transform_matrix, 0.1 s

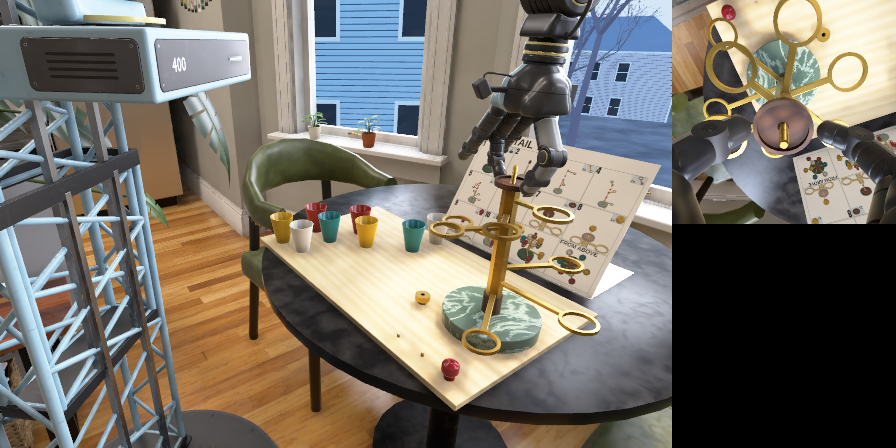R 654 133 293, -8 -3 -100, -30 96 0, 59, tips 0 -42 166, 30 121 160, 0 41 169, -30 124 158. Base. Camera 452 -562 513, -11 91 -41, 99 12 -1
matrix: -0.952 -0.295 -0.079 0.654 -0.294 0.955 -0.025 0.133 0.083 -0.001 -0.997 0.293; gripper: 0.059; thumb: 0.000 -0.042 0.166; index: 0.030 0.121 0.160; middle: 0.000 0.041 0.169; ring: -0.030 0.124 0.158
base: 0.000 0.000 0.000

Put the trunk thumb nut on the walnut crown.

matrix: -0.952 -0.295 -0.079 0.654 -0.294 0.955 -0.025 0.133 0.083 -0.001 -0.997 0.303; gripper: 0.046; thumb: 0.000 -0.034 0.157; index: 0.030 0.125 0.157; middle: 0.000 0.034 0.160
